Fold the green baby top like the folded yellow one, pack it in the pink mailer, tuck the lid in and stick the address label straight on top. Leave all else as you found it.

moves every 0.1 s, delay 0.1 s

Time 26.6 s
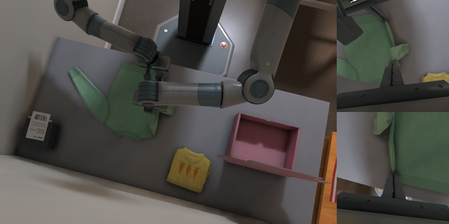C579 R493808350525597494407526524003e406744400 L482785308501600500597500475003e568716314

R500498501497500490500 L471502509
R501498501498500493500 L480502506
hold
R501499500
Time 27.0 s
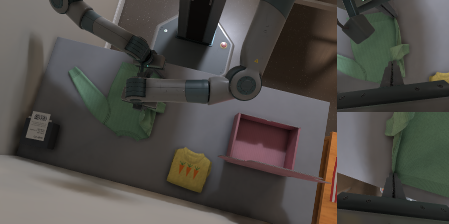C579 R492807351535593491410536523003e401743407 L473786310500600500597500475003e558715316

hold
hold
hold
hold
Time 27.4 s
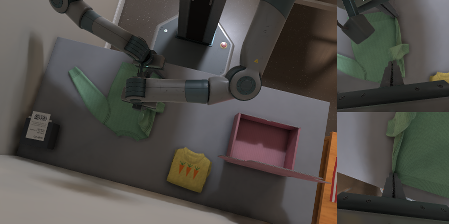C579 R492807350535593491410536523003e401742407 L473786310500600500597500475003e558715316

hold
R502500501
hold
hold
L501499501
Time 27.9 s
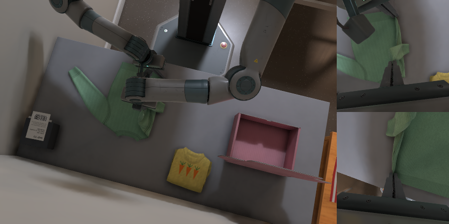C579 R493808351535593491410536523003e401742407 L473786310500600500597500475003e558715316

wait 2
Re503503502
Re509512510
Re515521517
Re521527522
Re524529523
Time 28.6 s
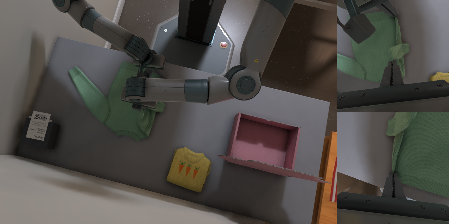C579 R493808351535593491410537523003e403746410 L473786310500600500597500475003e558715317

Re527529523
Re529528523
Re532528522
Re531525519
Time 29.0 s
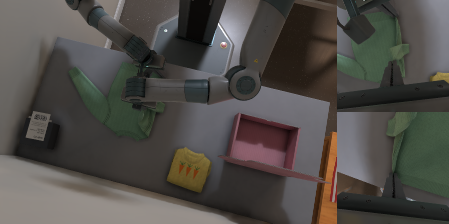C579 R493808351536593491410537523003e411755418 L473786310500600500597500475003e558715316

hold
hold
hold
hold
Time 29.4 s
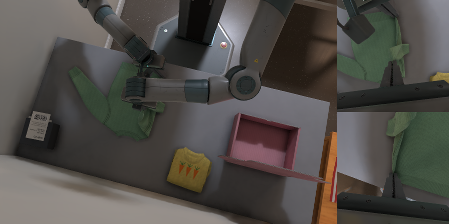C579 R493808351535593491410537523003e419761423 L473786310500600500597500475003e558715316

R501499501499500497500 L492502503
R501498501498500493500 L483506506
R500498501497500491500 L475510508
R499498501497500490500 L474512508e471507516
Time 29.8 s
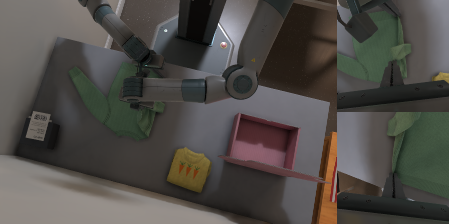C579 R493807351539591490411541523003e418761425 L469788311500600500597500475003e555715317

R499498501497500490500 L476514507e472507516
R500498501497500489500 L478516507
R500498500497500489500 L481518506
R500498501497500490500 L483519506
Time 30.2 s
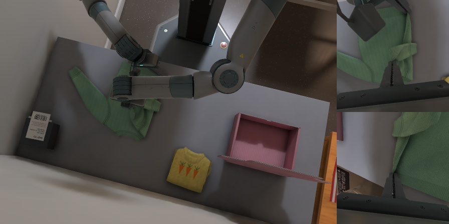C579 R492807351550586487417552521003e415760430 L461793313500600500597500475003e546717322

R500497501497500490500 L485520505
R500497501497500490500 L487521504500500500500
R499498500498500492500 L490523503
L493522503
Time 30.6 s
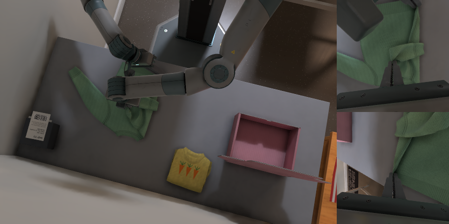C579 R492806351560579485424562519003e412758436 L455800314500600500597500475003e539719327

L497516502
hold
hold
hold
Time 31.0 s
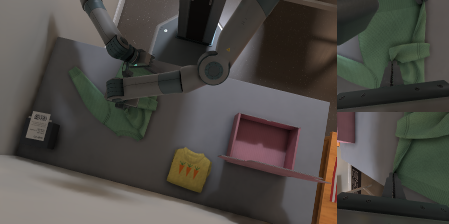C579 R491806351562577484425564519003e412758437 L454805315500600500597500475003e536721331

hold
R501499501
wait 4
R503497500500500499506 L500499501500500500510
R505496500500500499512 L498499502500500500511
R506495499 L496499502
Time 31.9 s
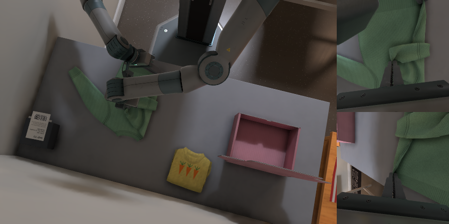C579 R492806351562577484425564519009e412758437 L454805315500600500597500475003e536721331

R507495499500500500508 L495499502500500500508
R506495499 L495498502
R505496500500500501508 L495498502
R504497500 L495498503
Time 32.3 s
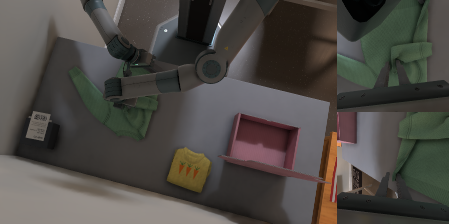C579 R493805350562577484426564519023e412758436 L452805315500600500597500475022e534721332

R503498500 L494498503
L493497503
L493497503500500501503
R498498502 L493496503
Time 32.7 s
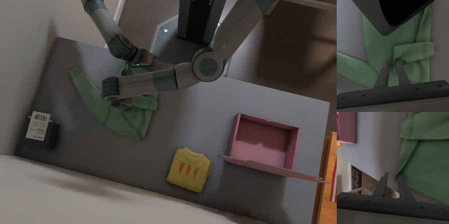C579 R494804350562577484425564519031e413759435 L450805316500600500597500475022e531720333

R494497503 L494496503
R488495504 L495495502
R484493505 L497495502
R482492505 L499493501
